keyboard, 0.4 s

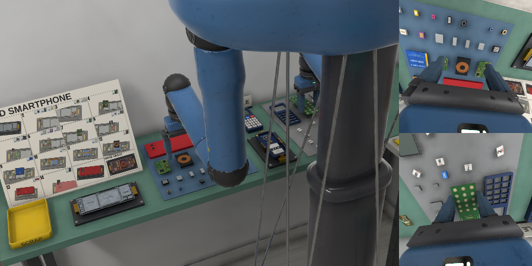R 296 970 1507, 0 100 0, -94 0 -34, 51. L -129 923 1245, 0 100 0, -94 0 -34, 94. Base. Camera 1006, -5 57 82, 100 9 0

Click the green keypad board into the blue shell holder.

R> a34 r26 s51 x10
